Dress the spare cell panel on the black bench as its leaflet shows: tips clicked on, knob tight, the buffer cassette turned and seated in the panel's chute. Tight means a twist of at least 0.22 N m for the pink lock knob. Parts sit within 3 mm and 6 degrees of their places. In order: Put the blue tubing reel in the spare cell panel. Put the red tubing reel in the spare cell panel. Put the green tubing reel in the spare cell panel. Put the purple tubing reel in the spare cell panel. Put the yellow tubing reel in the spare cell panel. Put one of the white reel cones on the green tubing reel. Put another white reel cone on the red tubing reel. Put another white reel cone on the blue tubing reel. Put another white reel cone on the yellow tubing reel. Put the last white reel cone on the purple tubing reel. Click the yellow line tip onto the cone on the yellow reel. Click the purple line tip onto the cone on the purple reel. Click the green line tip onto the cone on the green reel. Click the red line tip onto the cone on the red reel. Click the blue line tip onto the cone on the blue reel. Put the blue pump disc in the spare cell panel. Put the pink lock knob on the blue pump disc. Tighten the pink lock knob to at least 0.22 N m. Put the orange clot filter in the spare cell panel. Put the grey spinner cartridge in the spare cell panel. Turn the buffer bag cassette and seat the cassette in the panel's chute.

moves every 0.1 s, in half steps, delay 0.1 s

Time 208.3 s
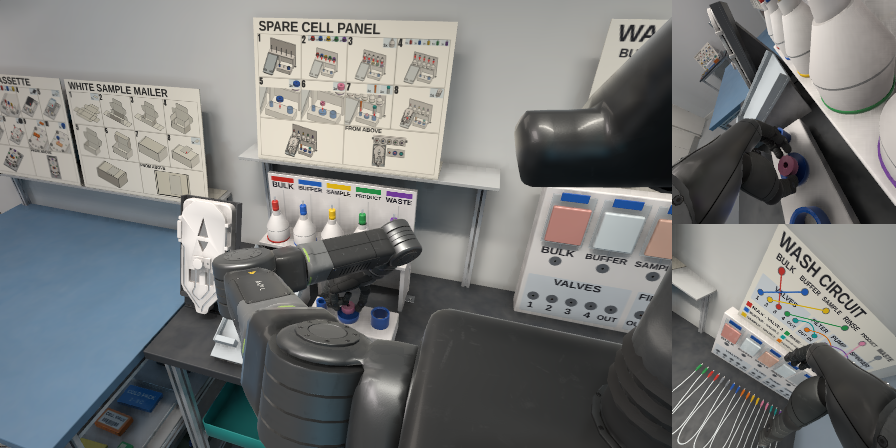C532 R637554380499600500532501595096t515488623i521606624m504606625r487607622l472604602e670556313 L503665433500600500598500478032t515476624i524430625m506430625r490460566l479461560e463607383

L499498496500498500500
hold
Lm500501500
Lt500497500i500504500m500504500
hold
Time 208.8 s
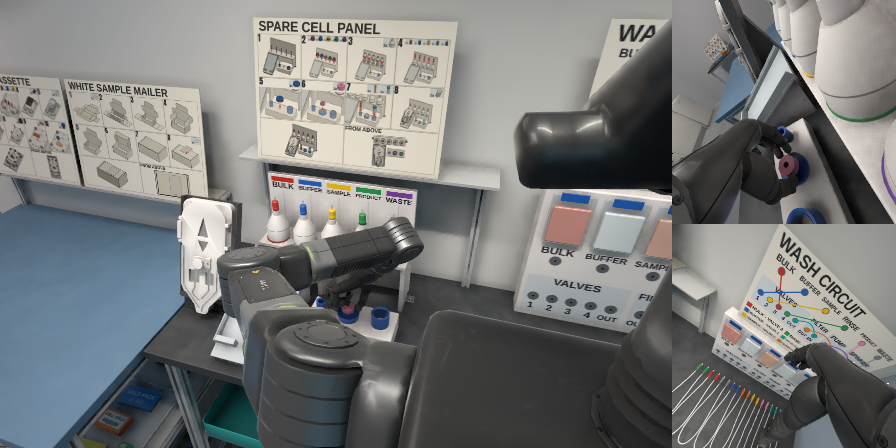C532 R637554380499600500532500595096t515488623i521606624m504606625r487607622l472604602e670556313 L503665432500600500598500481031t515476624i524430625m506430625r490460566l479461559e465607384

Lt500497500m500504500
Lt500502500i500504500m500504500
Lm500504500
Li500504500m500499500
L500498498500502500500t501498500i499500500m500501500
L500498500500506500500t501492499i499502499m500503499r500500498l500500499
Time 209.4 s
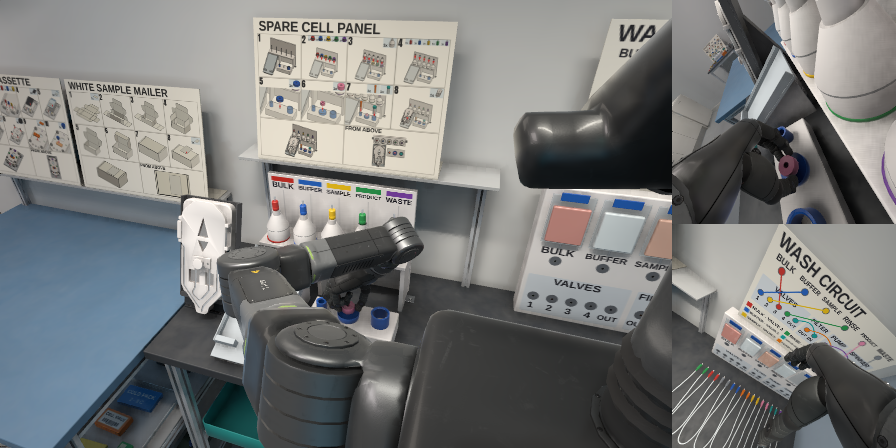C532 R637554380499600500532501595096t515488623i521606624m504606625r487607622l472604602e670556313 L503665433499600500598501481026t515476624i524436625m506435625r490460566l479461559e465607384

L500498498500514500500t501488498i499504499m500505498r500500497l500500497
L500498498500526500500t501489498m500505498l501500497
L500498498500556500500i499505499r500500497
L500498500500590498500t500488497i499506498m500506498r500500497l501499497e435472476
L500498500500610498500i499507498
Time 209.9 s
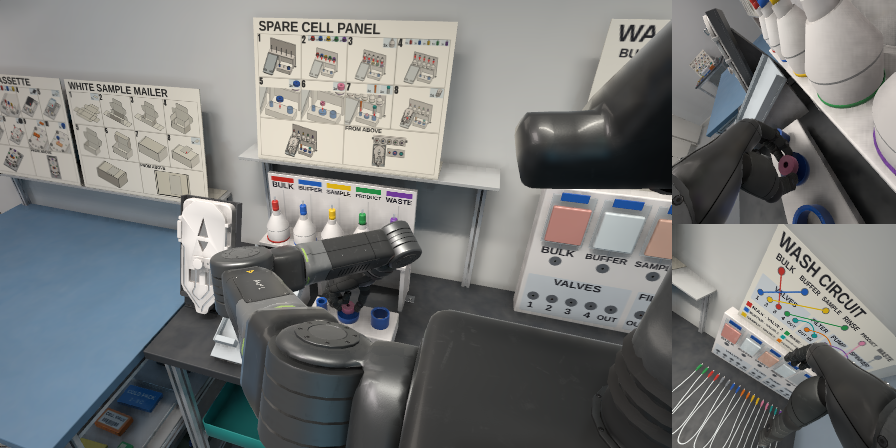C532 R637554380499600500532501595096t515488623i521606624m504606625r487607622l472604602e670556313 L503665433499600500592501461023t516473624i523436625m506436625r490460563l479461557e461606382

L500498498500614498500r500500497
L500498498500614500500t501485496m500507498r500499497l500500498e416464450
L500498498500616500500t501484496i499508498l500500498
L500498498500616498500r500499498l500500498
L500498498500612498500t500484496r500499498l500499498e447458459
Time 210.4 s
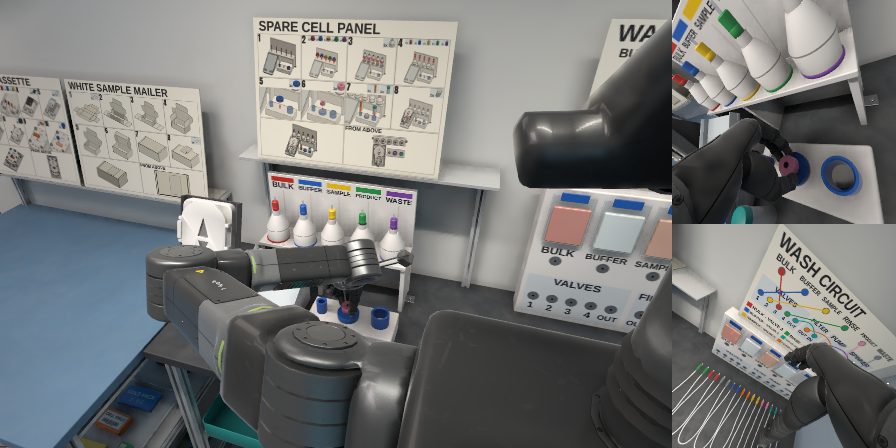C532 R637554380499600500532501595096t515488623i521606624m504606625r487607622l472604602e670556313 L503665433499600499510499400022t516473624i523436625m506437625r490459558l479460553e438595369

L500498498500600498500
L498498499500582498500
L498498499500568498500m499508497r499499499l500499499
L498498499500564498500
L498498499500564498500
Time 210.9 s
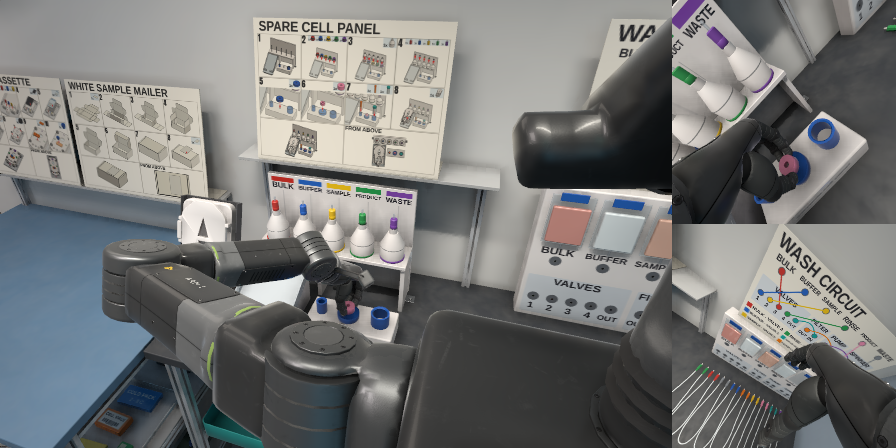C532 R637554380499600500532501595096t515488623i521606624m504606625r487607622l472604602e670556313 L503665432499600500443499418021t516473624i524436625m506436625r490459557l478459551e433590365

L498498500498562499500
L498498500498562500500
L498498500498568500500t498485495r500499500
L498498500498582499500e534544525
L498498500498592499500
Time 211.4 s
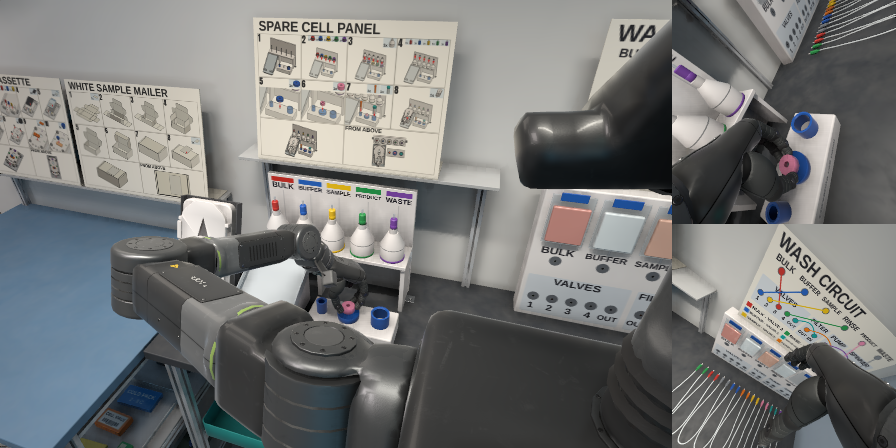C532 R637554380499600500532500595096t515488623i521606624m504606625r487607622l472604602e670556313 L503665433498600500408499460021t516472624i524435625m505437625r490458556l478458551e436591368

L498498499498604499500
L498498499498612499500
L500498500498610499500
L500498500498598500500
L500496498498562500500
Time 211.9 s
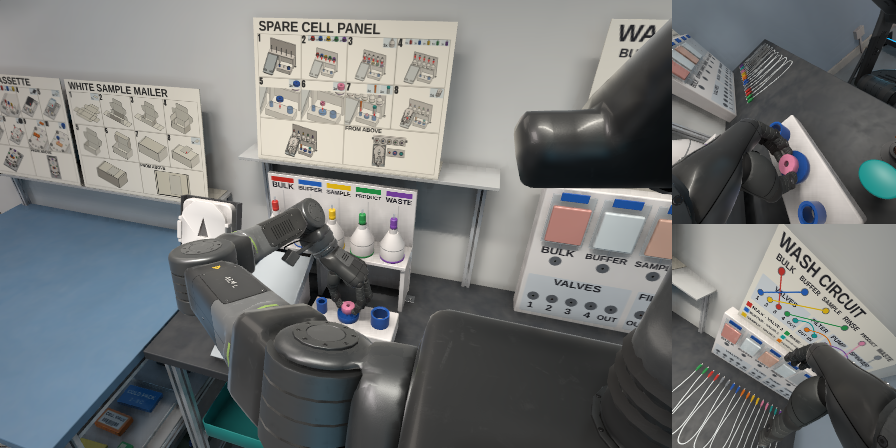C532 R637554380499600500532500595096t515488623i521606624m504606625r487607622l472604602e670556313 L503665433500600500411500545021t516472624i524435626m505436625r490457556l478458550e452600379

Lt498486496i499511497
hold
hold
hold
L500496500499496502500t500493499i499505499m500504499
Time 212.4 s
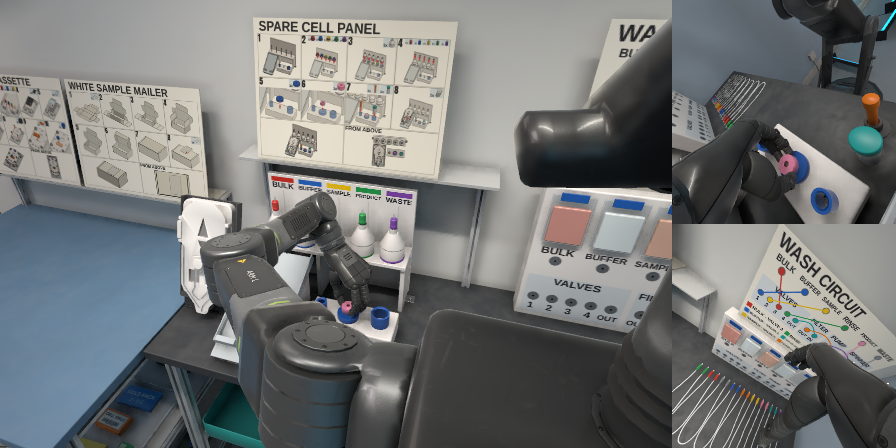C532 R637554380499600500532500595096t515488623i521606624m504606625r487607622l472604602e670556313 L503665432500600500427500568021t514472624i524435625m505436625r490457556l478458550e460600384

L500496500500492502500t501500500i500499500m500501500
L500498500500484500500t500501500i500499500m500499500
L498498499500470500500t500501500i500498500m500499500
L500498498498438500500t500502500i500498500m500498500e446494471
L500498498500406500500t500503500i500497500m500498500
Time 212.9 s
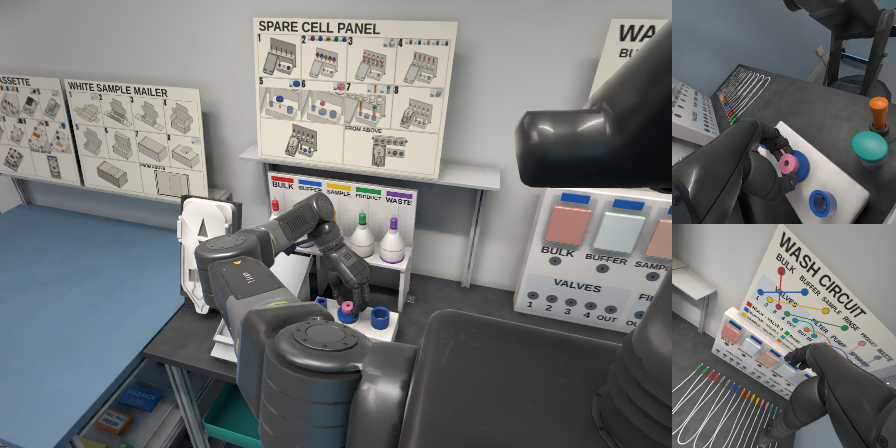C532 R637554380499600500532501595096t515488623i521606624m504606625r487607622l472604602e670556313 L503665433499600500420499560025t514473624i525433626m505434626r490457556l478458550e457600382

L499498496500388500500m500498499
L499494496500386498500t500501500m500498499
L501494496501398498500t500499500m500499500
L503496495501410498500t500499500i499499500m500498500r500501502l500501501e455470463
L503498497500420500500t501500500r500502504l501502505
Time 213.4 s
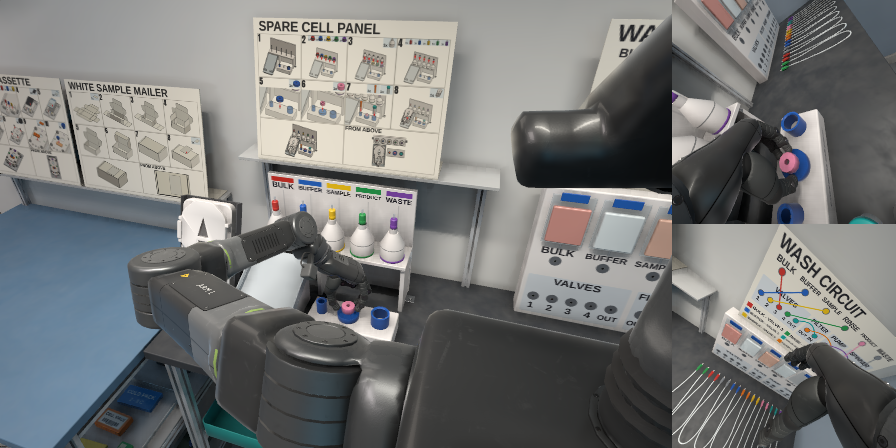C532 R636554380499600500532500595096t515488623i521606624m504606625r487607622l472604602e670556313 L502665433499600500403498478030t514476624i525430626m505431625r490457556l478458550e438596369

L503498497500428500500i499500500m501499500r500501503l500501504
L503498497500432500500t500501500r500501506l501502504
L501496498501434498500l500501504
L500498498502430500500r500501505l501501504
L501498498500424500500r500500502l500499503
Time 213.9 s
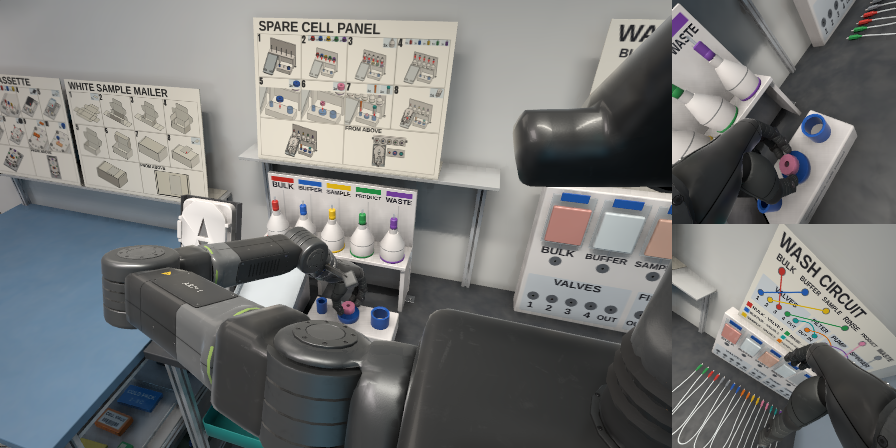C532 R637554380499600500532501595096t515488623i521606624m504606625r487607622l472604602e670556313 L503665433499600499434499425031t515476624i524430626m506430625r490459563l478461556e433592365

L502496500502420500500r500500502l501500502
L502496501502410501500
L500498500502398501500
L502498500500388502500
L500498500500382502500
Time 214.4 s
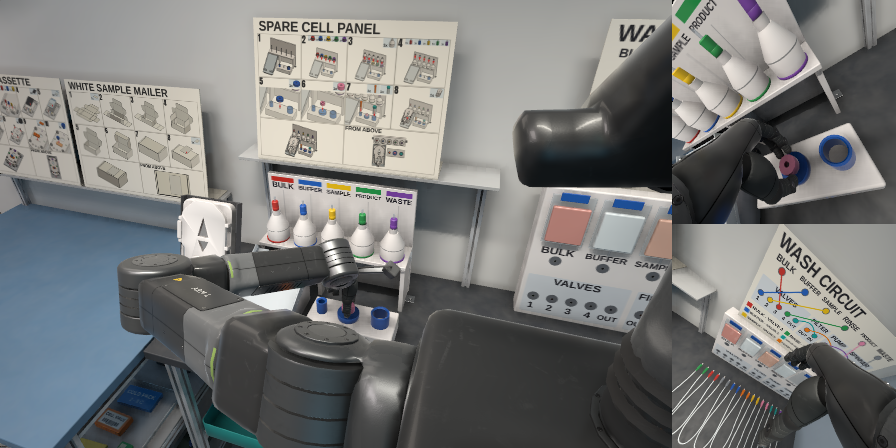C532 R637554380500600500532500595096t515488623i521606624m504606625r487607622l472604602e670556313 L503665433500600499501499400031t515476624i524430626m506430625r490460566l479461560e437598368

L500498500500380502500e586542554
L500498498500380502500
L501498498499386502500
L501498496499394502500e587524537
L501498496499418502500t501500501e564504530
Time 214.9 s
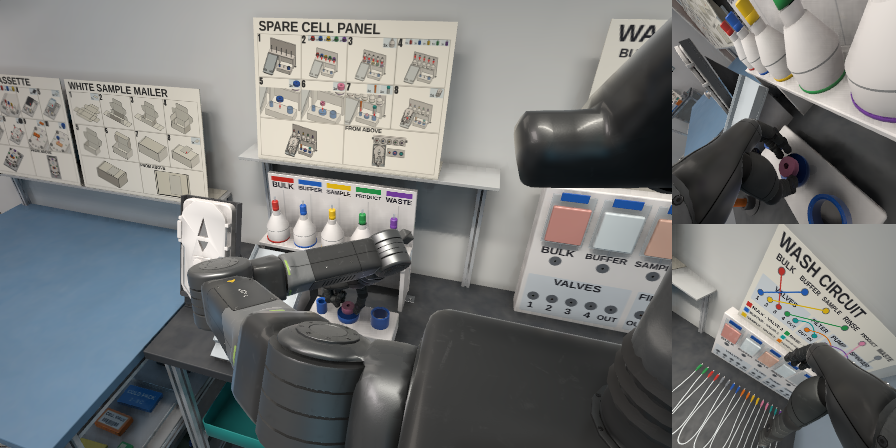C532 R637554380499600500532501595096t515488623i521606624m504606625r487607622l472604602e670556313 L503665433500600500585500447032t514477624i524430626m506430625r490460566l479461560e457608379

L499496496499456502500
L499498496t501500500
hold
hold
Lt500497500i500504500m500503500
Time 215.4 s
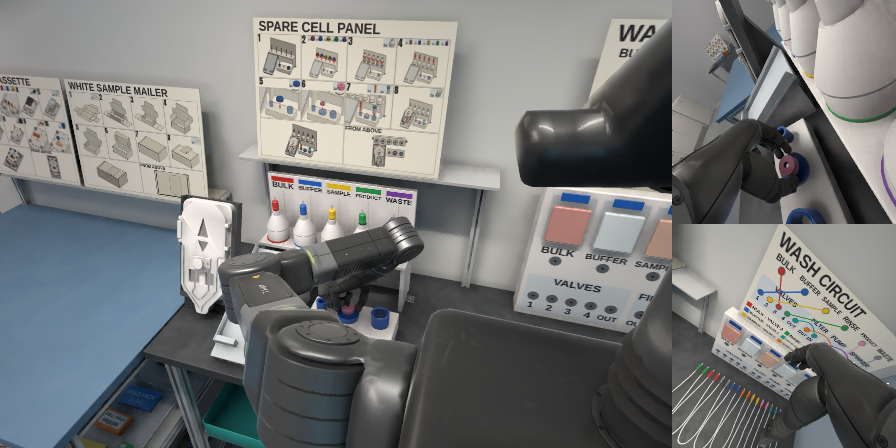C532 R637554380499600500532500595096t515488623i521606624m504606625r487607622l472604602e670556313 L503665432499600499598501482031t515476624i524430626m506430625r490460566l479461560e465609383

Lt500496500i500506500m500505500
Lt500496500i500506500m500505500
Lt500499500i500507500m500505500
Lt500497499i500503499m500502499
L500498498502504500500t501490498i499505498m500504498r500500498l500499498
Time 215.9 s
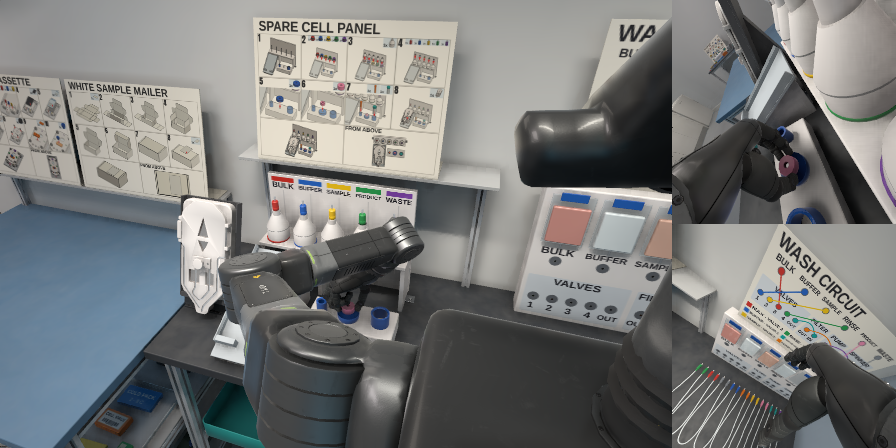C532 R637554380499600500532501595096t515488623i521606624m504606625r487607622l472604602e670556313 L503665433499600499598501481024t515474624i524435626m506434626r490460566l479461560e465609383

L500498498502508500500t501483496i499507497m499506497r500500497l500500497
L500498498500516500500t501482495i499508497m499507497l501500497
L500498498500530500500i499509497m500508497r500500497l501500497
L498496500500562498500t501483495r500500497
L498498500500594498500m500509497l500500498e429468475
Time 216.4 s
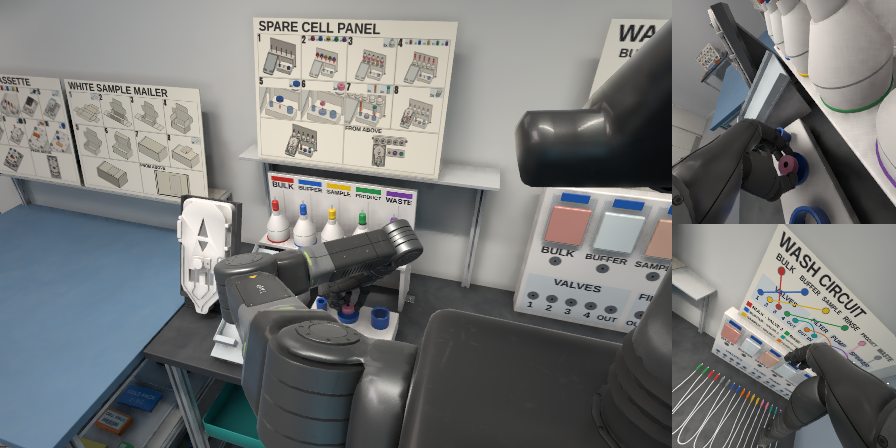C532 R637554380499600500532501595096t515488623i521606624m504606625r487607622l472604602e670556313 L503665433499600500595501470021t516472624i524437625m506435625r490460563l479461556e463608382

L498498499500612500500i498508498r500500497l500500498
L498496499500618500500
L498498499500618498500t500483495m500507497r500499497l500499498
L498498499500618498500e422456446
L498498499500614498500
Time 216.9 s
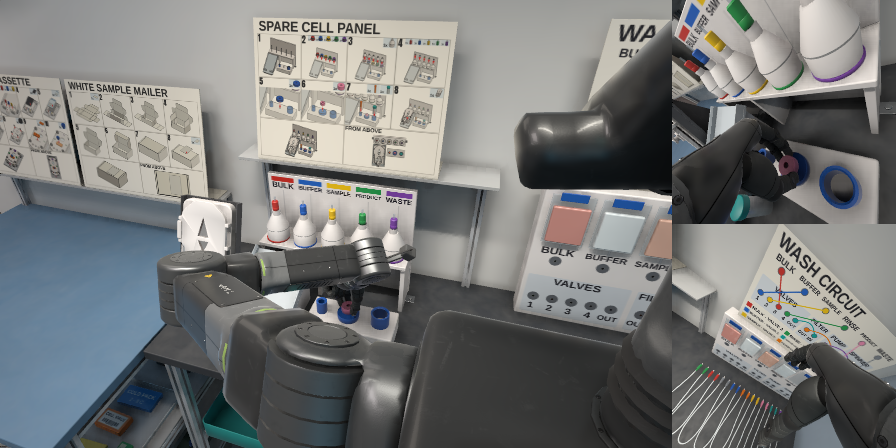C532 R637554380499600500532500595096t515488623i521606624m504606625r487607622l472604602e670556313 L503665433499600499535499406021t517472624i523437625m506436625r490460559l479461553e444600373

L498498499500610498500t498483495r500499498l500499499
L498498499500596498500e470462478
L498498499501580498500
L498498499501568498500t498483495r499498499l500499499
L498498499500566500500
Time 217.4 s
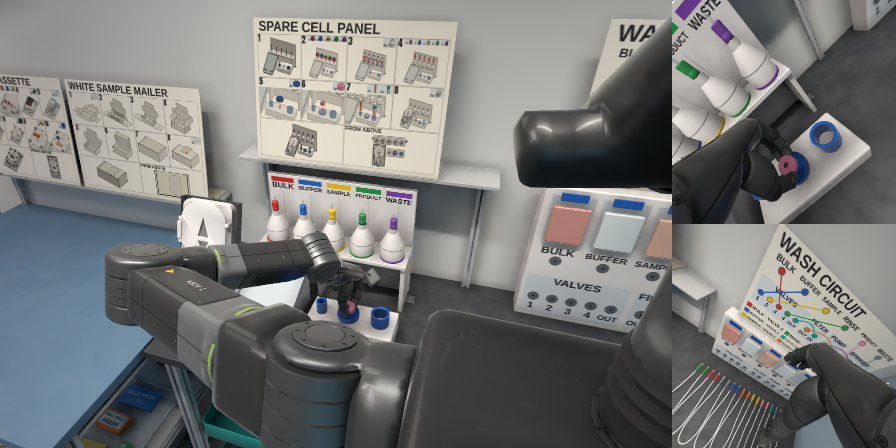C532 R637554380499600500532501595096t515488623i521606624m504606625r487607622l472604602e670556313 L503665432499600499450499413021t517472624i523437625m506436625r490458556l478459552e433591365

L496498501500566500500
L496498501500564500500
L496498501500564498500
L499498502500576498500e524536517
L499496502500588498500t497484495e539554526
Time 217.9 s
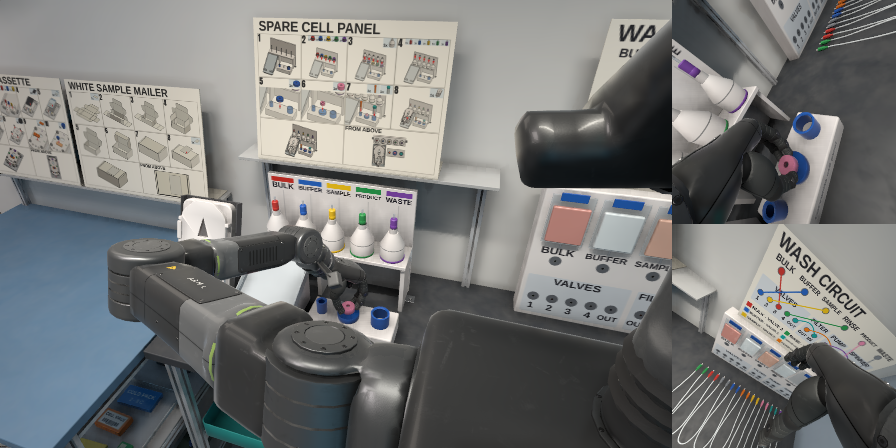C532 R637554380499600500532500595096t515488623i521606624m504606625r487607622l472604602e670556313 L503665432499600500412499453021t517471624i524436625m506435625r490457556l478458551e435591367

L499498502498598499500
L499498502498608500500
L499498502500612500500
L500498502500608498500
L500496502498584499500
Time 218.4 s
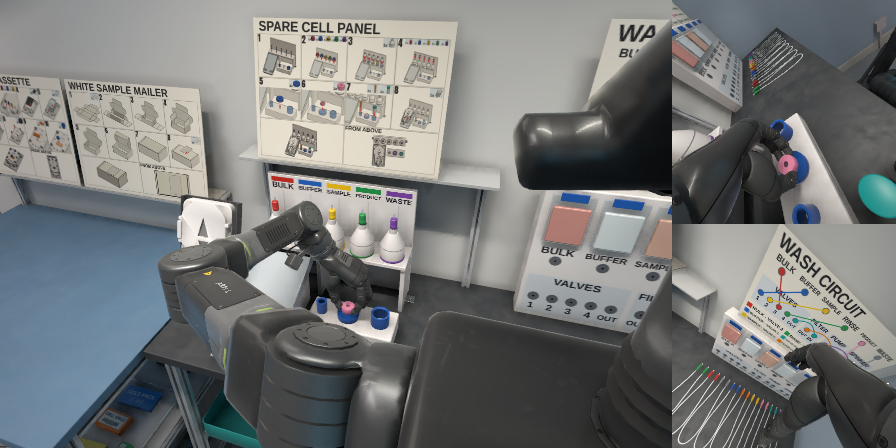C532 R637554380499600500532500595096t515488623i521606624m504606625r487607622l472604602e670556313 L503665432500600500410499544021t516471624i524436626m506435625r490457556l478458551e454601380

L500496500498546500500
hold
hold
hold
L500496500500498500500t498488497i499508498m500507498
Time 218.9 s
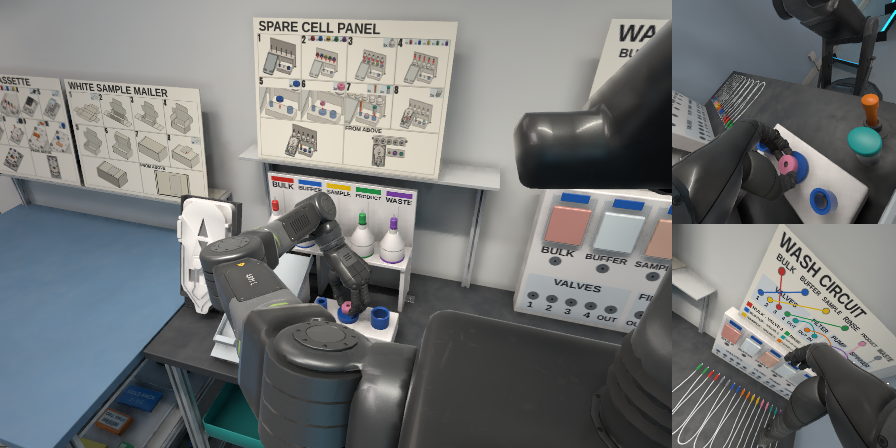C532 R637554380499600500532501595096t515488623i521606624m504606625r487607622l472604602e670556313 L503665432500600500426500568021t516471624i524436626m506434625r490457556l478458551e460602383

L500496502500492500500t499495499i500503499m500503499
L500496502500484502500t500501500i500499500m500499500
L502498500500472502500t500501500e477496489
L502498500500440500500t500502500i499499500m500499500
L500498500500408500500t500502500i499498500m500498500
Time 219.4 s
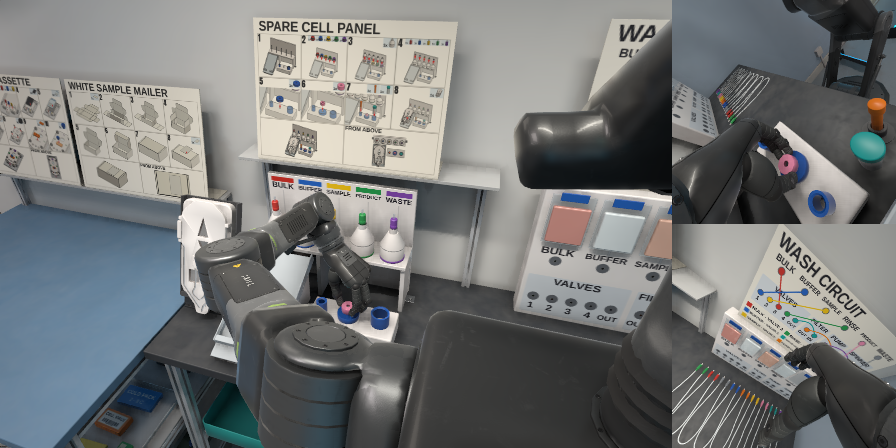C532 R637554380499600500532501595096t515488623i521606624m504606625r487607622l472604602e670556313 L503665432499600500420499560024t516472624i524434626m506432625r490457556l478458551e457601382

L498498499502392500500t500503500i499498500m500497500e408484439
L499496496502390500500i500498500m500499500
L501496496501398498500
L501496498501408498500i500500499
L501498498502416500500
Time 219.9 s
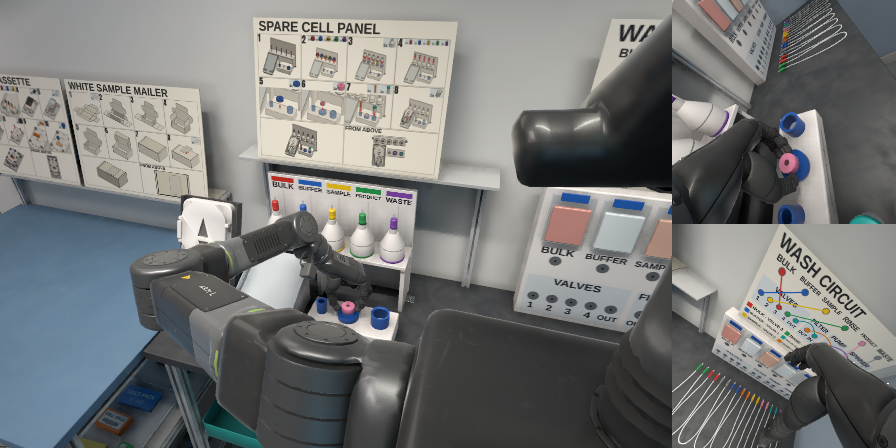C532 R637554380499600500532500595096t515488623i521606624m504606625r487607622l472604602e670556313 L503665433498600500402498480030t515476624i524430626m506431625r490457556l478458551e438597369

L501498498500424500500i500499500m500499500r500501502l500501501
L503496497500430498500i500499500r500502506l501502505
L503496497500430498500r500502504l501502504e491506488
L501496498502426500500r500502506l501501506e497530486
L501498498502420501500r500501505e508552490
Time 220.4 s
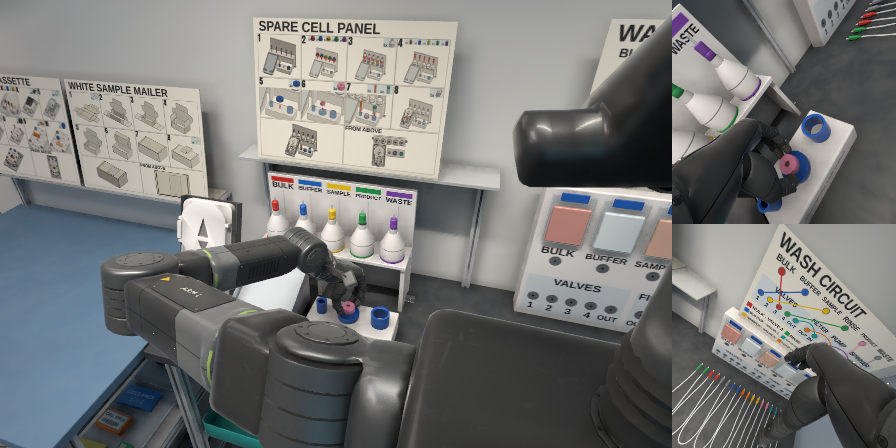C532 R637554380499600500532501595096t515488623i521606624m504606625r487607622l472604602e670556313 L503665432499600499434499425031t515476624i524430625m506430625r490459560l478460555e433595364

L500498500502414501500r500501505l500501504
L500496500502410501500r500500502l500500502
L500496502502418500500r500500501
L502498500500446500500
Lr500500501l501500500
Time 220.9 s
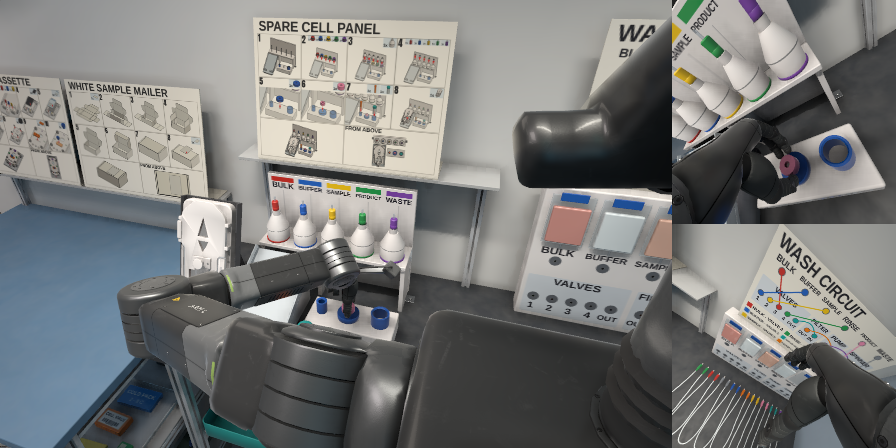C532 R637554380499600500532500595096t515488623i521606624m504606625r487607622l472604602e670556313 L503665433500600500499500400031t515476624i524430625m506430625r490460565l478461559e437605364

hold
L498498499500500502500
hold
Lt500499500i500501500m500501500
L501498498t500496500i500505500m500505500
hold
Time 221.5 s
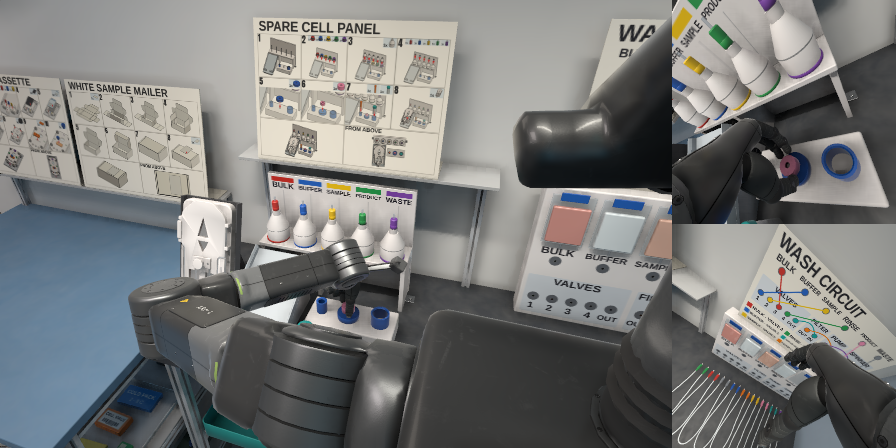C532 R637554380499600500532501595096t515488623i521606624m504606625r487607622l472604602e670556313 L503665433499600500509500400030t515476624i524431625m506430625r490460566l479461559e439607365

L501498496t500501500i500505500m500505500
L501500496i500505500m500505500
L501500496500502500500t500498500i500501500m500501500
L501500496500506500500t501484496i499506498m500507497r500500498l500500499
L501500496500514500500t502472491i498512496m499512494r500500497l500500497
L499498496500524500500t504465485i497517493m499517491
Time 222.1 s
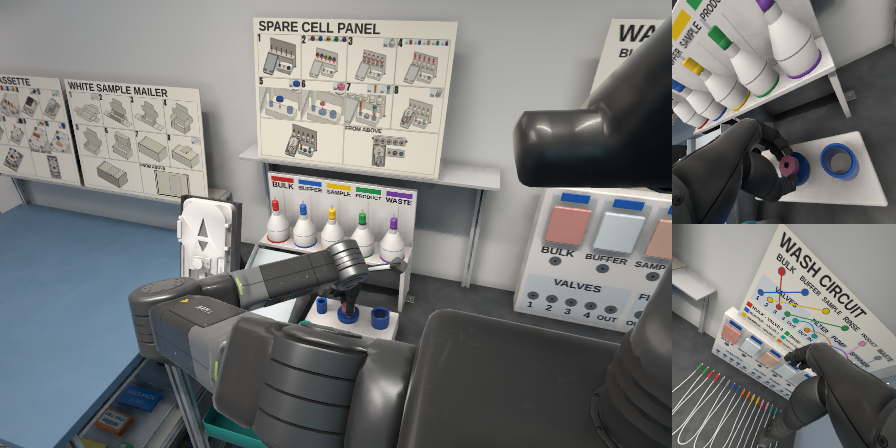C532 R637554380499600500532501595096t515488623i521606624m504606625r487607622l472604602e670556313 L503665433499600500507500400023t515474624i524436625m506435626r490460566l479461559e438607365

L500498498500550500500m499517492r500500497
L500498498500580500500t502467486i498518493m500518492r500500497l501499498
L500498498500592498500l501499498
L500498498500586498500r500500497l501499498
L500498498500578498500t501467486i497517494l500500498
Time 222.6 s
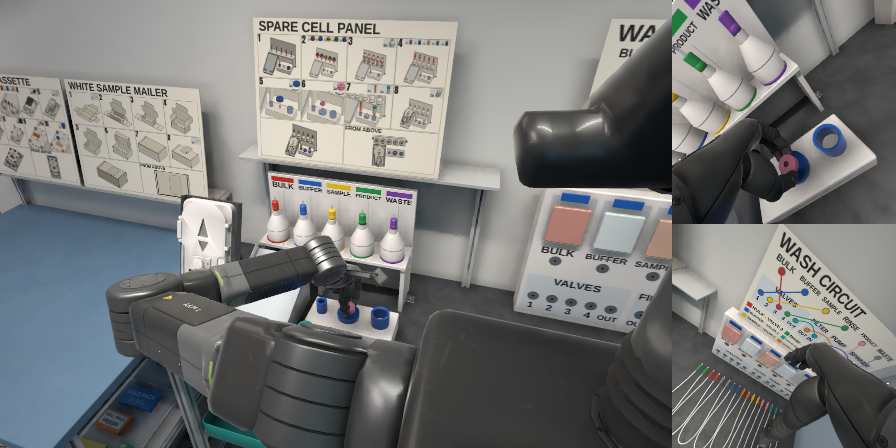C532 R637554380499600500532500595096t515488623i521606624m504606625r487607622l472604602e670556313 L503665432499600500459499409020t517471624i524437625m507436625r490460561l479460555e433601362

L501498498500572500500r500499497l500500498
L500498498500572500500
L500498498500566500500r500499498l500499498
L500498498500556498500
L501498498500536500500
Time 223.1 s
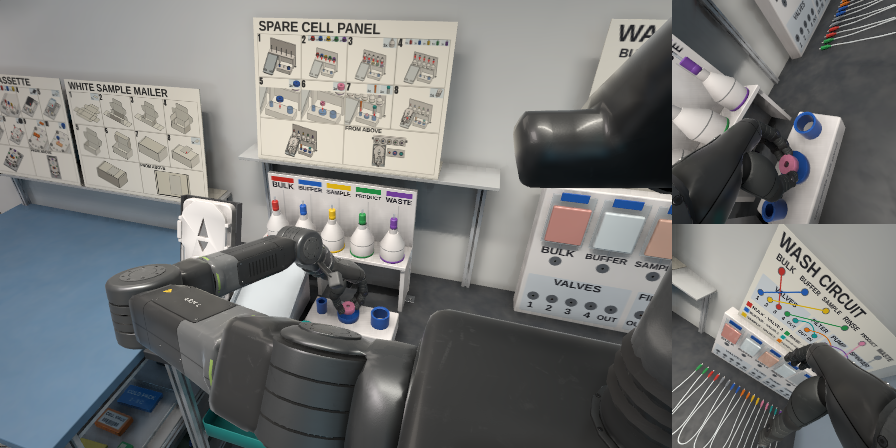C532 R637554380499600500532501595096t515488623i521606624m504606625r487607622l472604602e670556313 L503665432499600500411499454020t517471624i524437625m507436625r490459558l478459552e435600364

L501498498502518500500t500467486r500499499l500499499
hold
hold
Lm498517492r500499499
L500498498500502500500
L500496498500514500500e506496509
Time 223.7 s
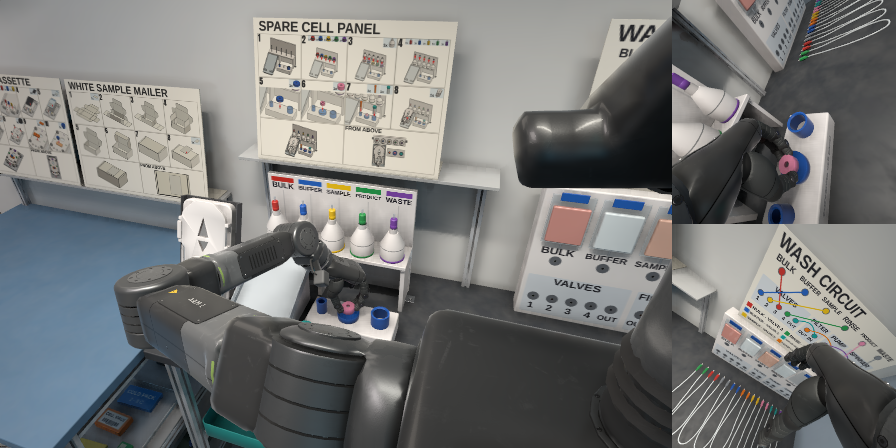C532 R637554380499600500532501595096t515488623i521606624m504606625r487607622l472604602e670556313 L503665432500600500406500465020t517471624i524437625m506436625r490458556l478458551e436601365

L500498498500532500500
L500498498500560500500
L500498498500580500500
L502498500500574500500
L501496498500552500500
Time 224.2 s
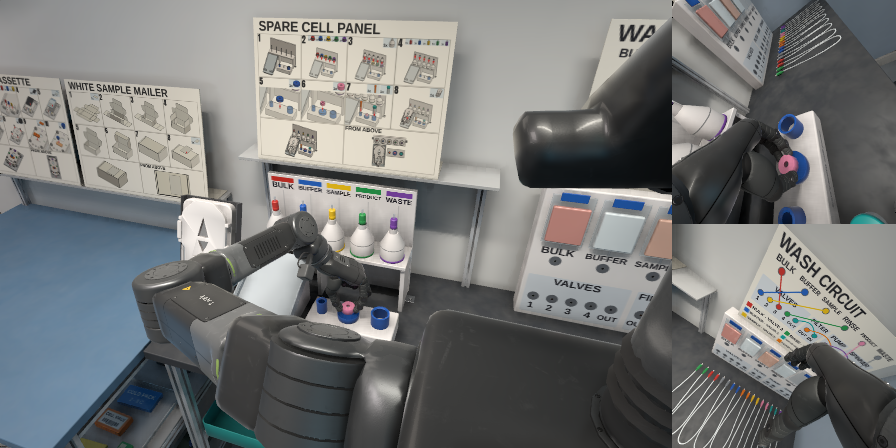C532 R637554380499600500532500595096t515488623i521606624m504606625r487607622l472604602e670556313 L503665432500600500400500500019t517471624i524437625m506436625r490458556l478458551e442603370

L501496498500528500500t497467486m500516493
hold
hold
hold
hold
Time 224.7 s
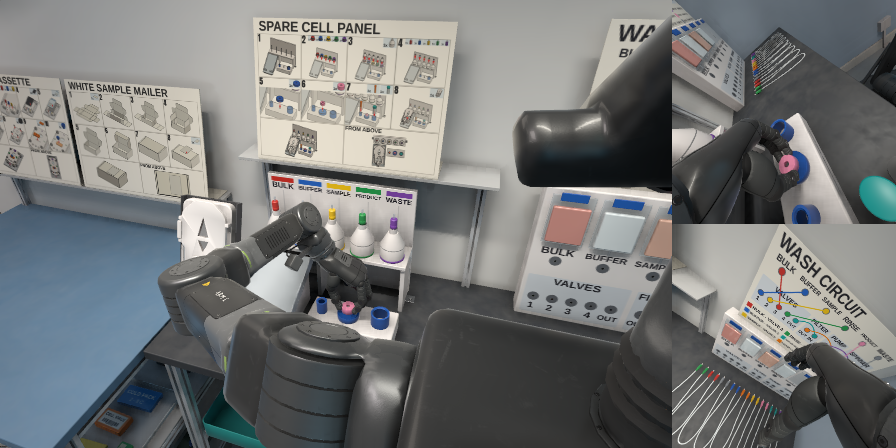C532 R637554380499600500532500595096t515488623i521606624m504606625r487607622l472604602e670556313 L503665432500600500403500524019t519471624i523436625m506437625r490458556l478458551e447605374

Lt495467486
hold
hold
L501496496t494467485
hold
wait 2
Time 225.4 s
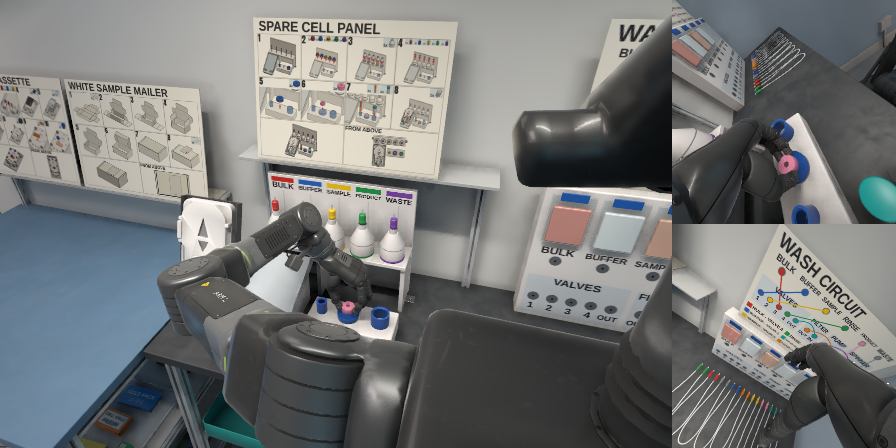C532 R637554380499600500532501595096t515488623i521606624m504606625r487607622l472604602e670556313 L503665432500600500403500524019t518471624i523437625m506437625r490458556l478458551e447605374

L501496498500512500500
L501496498500528502500t494467485
L501498498500552502500
L501498498500568500500
L501496498500562500500
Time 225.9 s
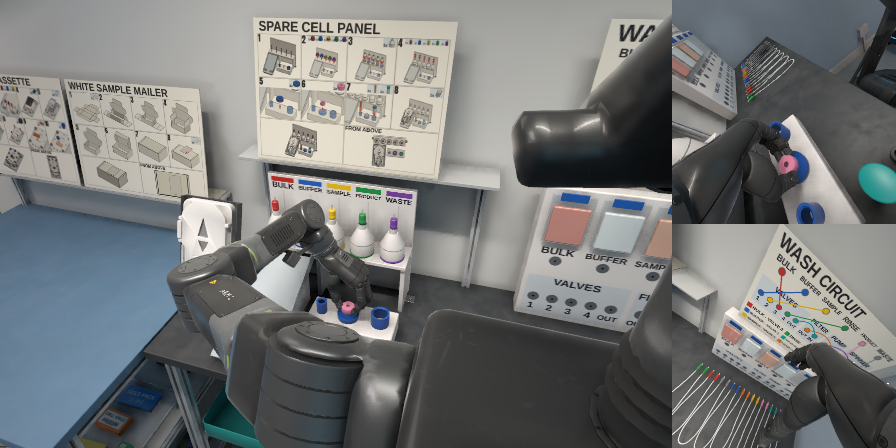C532 R637554380500600500532500595096t515488623i521606624m504606625r487607622l472604602e670556313 L503665432500600500408499540019t518471624i523437625m506437625r490458556l478458551e451605377

L501496498500544500500
L501496496500524502500t492467485m500515493
L501496496500512502500
Lt490467485
hold
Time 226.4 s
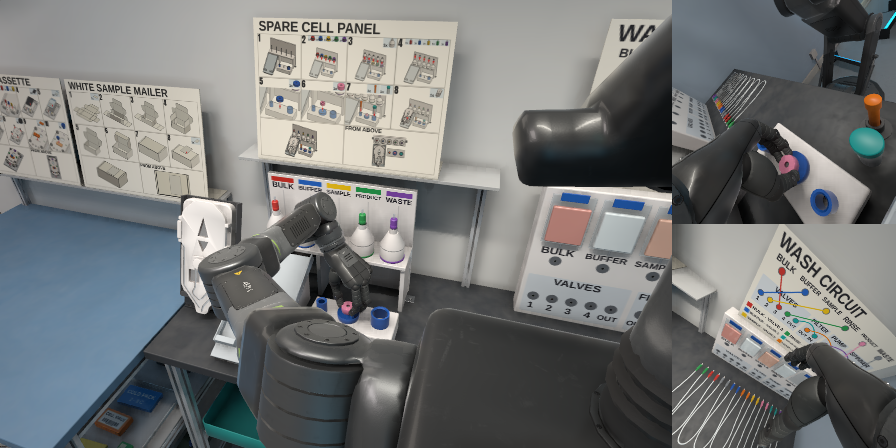C532 R637554380499600500532501595096t515488623i521606624m504606625r487607622l472604602e670556313 L503665432500600500426499567019t520471624i523436625m505438625r490458556l478458551e460605382

Lt489467485
L501496496500500500500t496483495i499509498m500508497e501494506
L501496496500498500500t501500500i500501500m500501500
L500498498500492500500t500501500i500499500m500499500
L500498498500484500500t499501500i500498500m500498500
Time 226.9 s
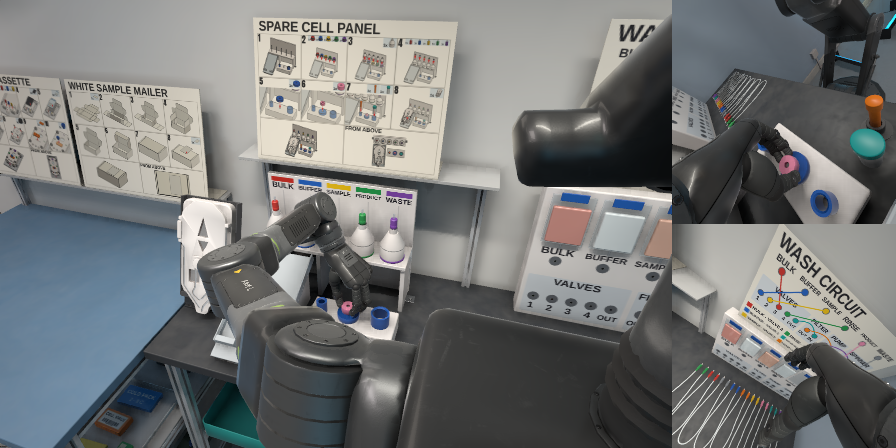C532 R637554380499600500532501595096t515488623i521606624m504606625r487607622l472604602e670556313 L504665432500600500425500566021t521473624i523436625m505437625r490458556l478458551e459604382

L500498498500460500500t499501500i500497500m500497500
L500498498500426500500t499502500i500497500m500497500
L497498497500400500500t498503500i500496500m500495500r500500503l501502502e413494442
L497498497502388500500t496502500m501496500r500501504l500501503
L499496496502394500500r500502507l501502506
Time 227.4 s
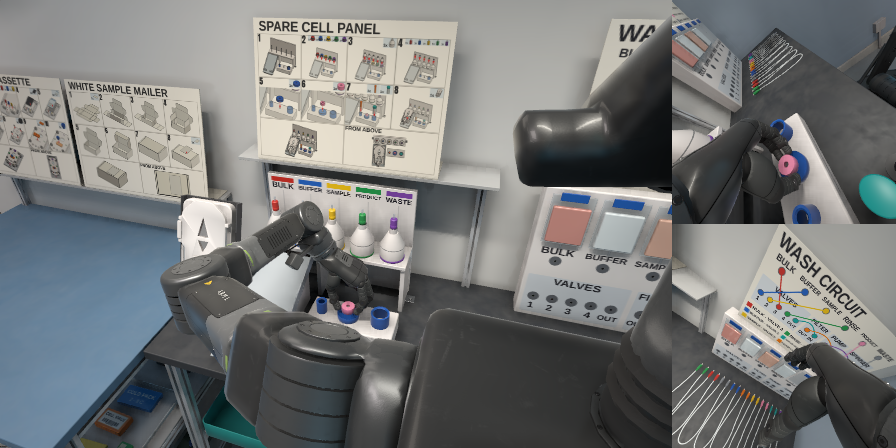C532 R637554380499600500532501595096t515488623i521606624m504606625r487607622l472604602e670556313 L503665432499600500401499516029t519476624i523431625m505432625r490458557l478459552e448605375

L501496498501406498500l500501504
L504496499501412498500r500500504
L501498498502420500500t499500500r500500502l500500502
L501498498502424500500r500500502
L501498498502436500500
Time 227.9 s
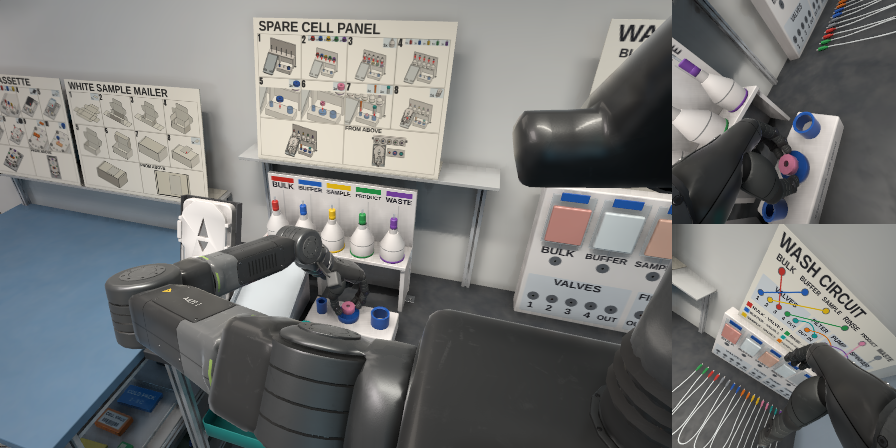C532 R637554380499600500532501595096t515488623i521606624m504606625r487607622l472604602e670556313 L503665432499600500422499437032t515477624i523430625m506430625r490459564l478460558e433599363

L503496497501460498500r500500502l500500501
hold
Ll500500501
hold
Lt500499500i500501500m500501500l501501501
L500498500t500495500i500505500m500505500
hold
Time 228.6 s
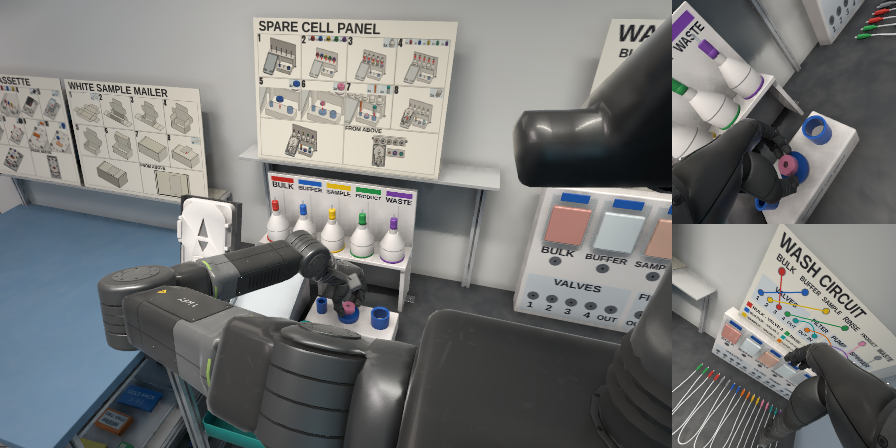C532 R637554380499600500532501595096t515488623i521606624m504606625r487607622l472604602e670556313 L503665432500600500434500425031t515477624i523430625m506430625r490459566l478461559e432598362

L500498500t500495500i500505500m500505500
Lt499500500i500505500m500502500
L500498498500502500500t500490498i500505499m500504499r500500499l500500499
L500498498500504500500t502476492i499510496m500510495r500500497l500500498
L500498498500512500500t504464485i498516493m499516492l500500497
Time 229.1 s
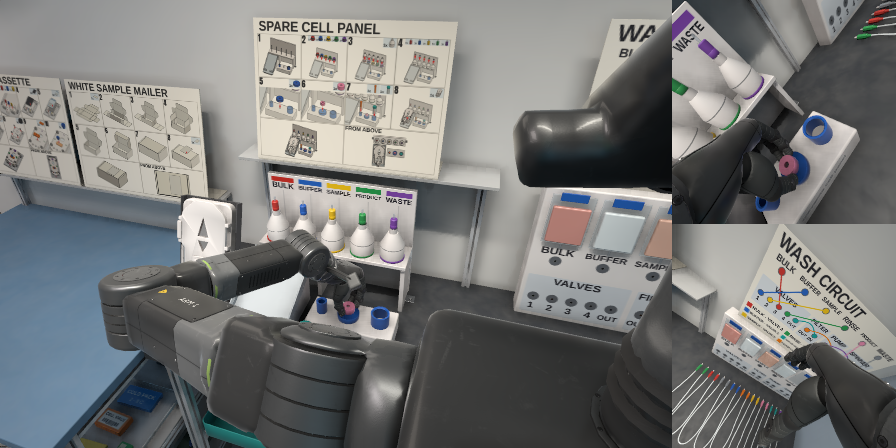C532 R637554380499600500532501595096t515488623i521606624m504606625r487607622l472604602e670556313 L503665432500600500434500425023t515474625i524436626m506435625r490459566l479461559e432599362

L500498498500520500500t504464484i497517493m499516492r500500497l501500497
L501498498500538500500t504465485i497518494m499516493r500500497
L501496498500558500500i497519493l501499497
L501498498498572500500r499500497
L503498497500576500500t499467485i497521492l500500498
